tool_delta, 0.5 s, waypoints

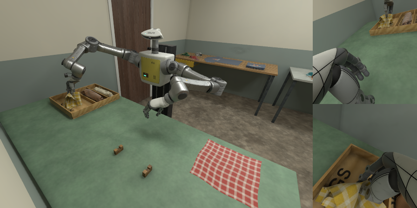R -650 499 992, -6 97 -24, -80 10 60, 0, tips 18 49 132, 29 59 136, 6 59 134, -11 54 132. L -8 477 715, -16 96 24, 98 13 15, 43, tips 14 -21 134, 25 -80 136, 6 -80 135, -11 -81 131. Base. Camera 1410, 1 50 87, 100 -3 0

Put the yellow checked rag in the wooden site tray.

R494538523511491502500t502524488i492483492m500493497r500501500 L500500500500500500501t500501501i500500500m500499500r500500500 B500500500
